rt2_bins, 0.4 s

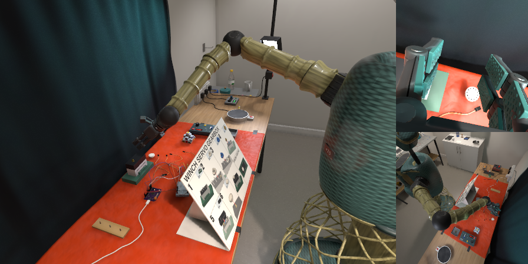R 919 -305 132, 69 -25 -68, -34 -94 0, 58. Base. Camera 594 616 701, 5 -87 -50, -100 -3 -5

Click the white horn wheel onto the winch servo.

0 117 96 80 128 128 128 132 128 128 128
